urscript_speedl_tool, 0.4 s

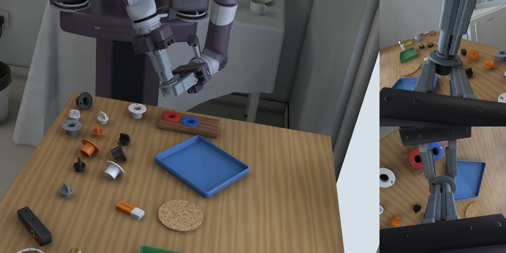R 8 657 1234, 41 89 -20, 79 -45 -42, 3. L 26 694 1228, -52 4 -85, -75 45 48, 27. Camera 826, 6 55 84, 99 -11 0

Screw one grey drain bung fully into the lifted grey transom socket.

speedl(in_tool([0.001, 0.003, 0.002, 0.00, -0.02, 2.09]), a=5) # right
rq_move(255) # right
speedl(in_tool([0.000, 0.000, 0.000, 0.00, 0.00, 0.00]), a=5) # left
rq_move(211) # left
